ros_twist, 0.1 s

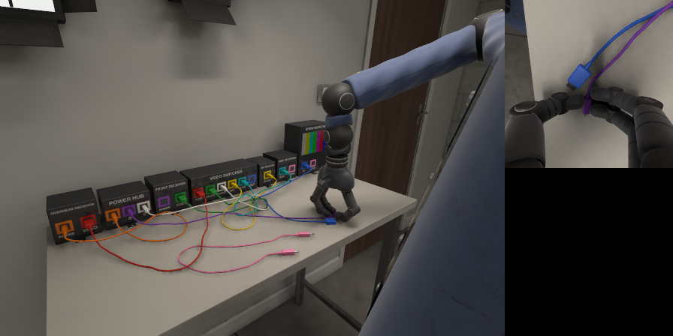R 545 -397 2, 2 -9 -100, 100 8 1, 8, tips 0 -18 158, 15 11 158, -15 13 160. Base. Camera 82 250 423, 77 -55 -33, -58 -81 0

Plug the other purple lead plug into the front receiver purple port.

twist: {linear: {x: 0.000, y: 0.000, z: 0.000}, angular: {x: 0.00, y: 0.00, z: 0.00}}
gripper: {position: 0.000}
thumb: {thumb_x: 0.000, thumb_y: 0.083, thumb_z: -0.057}
index: {index_x: 0.000, index_y: -0.068, index_z: -0.037}
middle: {middle_x: 0.000, middle_y: -0.068, middle_z: -0.044}
cmd_vel: {linear: {x: 0.000, y: 0.000}, angular: {z: 0.00}}
